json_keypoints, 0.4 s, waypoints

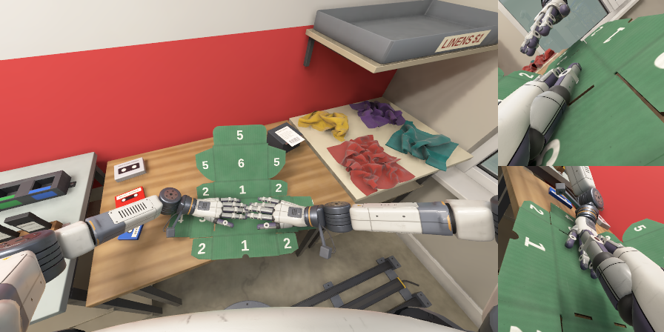R 388 -92 750, 12 39 -91, 29 87 40, 29, tips 56 104 74, 27 143 97, 4 153 103, -17 140 104, -40 123 85. L 438 71 684, -3 -44 -90, 5 90 -44, 31, tips 56 -104 73, 27 -145 95, 5 -155 100, -17 -147 95, -40 -123 84. Base. Camera 126 -3 1379, 65 -3 -76, -5 -100 0
{"right": {"points": [373.3, -138.1, 859.8, 380.4, -113.2, 740.0, 394.7, -70.3, 760.0], "thumb": [55.8, 103.8, 74.5], "index": [26.8, 143.4, 97.5], "middle": [3.9, 153.0, 102.7], "ring": [-17.2, 139.9, 103.5], "little": [-39.5, 123.0, 85.1]}, "left": {"points": [441.6, 124.0, 791.5, 439.6, 93.6, 672.6, 437.0, 48.3, 695.1], "thumb": [55.5, -104.4, 73.3], "index": [26.7, -145.1, 94.9], "middle": [4.8, -155.1, 99.6], "ring": [-17.5, -147.1, 94.9], "little": [-40.0, -122.9, 84.4]}, "base": [0.0, 0.0, 0.000]}

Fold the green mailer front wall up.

{"right": {"points": [329.6, -101.1, 902.6, 342.9, -81.8, 782.4, 368.0, -44.7, 800.9], "thumb": [55.7, 103.9, 74.4], "index": [26.7, 143.4, 97.6], "middle": [3.8, 153.2, 102.4], "ring": [-17.2, 144.9, 97.5], "little": [-39.5, 122.9, 85.2]}, "left": {"points": [440.1, 122.4, 785.7, 438.5, 93.8, 666.6, 436.0, 49.5, 687.4], "thumb": [55.5, -103.4, 75.3], "index": [26.5, -142.9, 97.3], "middle": [3.7, -152.1, 103.6], "ring": [-17.5, -144.1, 97.9], "little": [-40.0, -121.8, 86.4]}}
